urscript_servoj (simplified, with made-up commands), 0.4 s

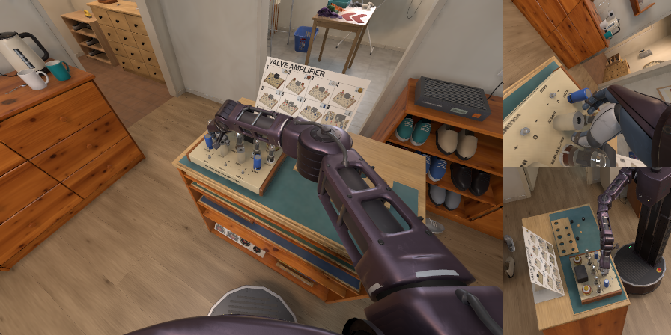R joints 81 -5 -97 51 66 -44 5, 621 153 131, 24 -17 -96, 55 84 -1, 40, tips 13 13 105, 20 66 105, 6 66 105, -8 33 56, -18 33 50. Torso joints 757. Base. Head 5 52. Camera 127 5 611, 61 5 -79, 8 -100 0
servoj([1.4074, -0.0949, -1.6885, 0.8843, 1.1553, -0.7601, 0.0825])
rq_move(127)
set_thumb([0.013, 0.013, 0.105])
set_index([0.020, 0.066, 0.105])
set_middle([0.006, 0.066, 0.105])
set_ring([-0.008, 0.033, 0.056])
set_little([-0.018, 0.033, 0.050])
set_torso([0.757])
set_base([0.000, 0.000, 0.0000])
set_head([0.0802, 0.9056])

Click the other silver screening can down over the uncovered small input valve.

servoj([1.3409, -0.1065, -1.6339, 0.8651, 1.0333, -0.7645, 0.0856])
set_middle([0.005, 0.066, 0.105])
set_base([0.000, 0.000, -0.0004])
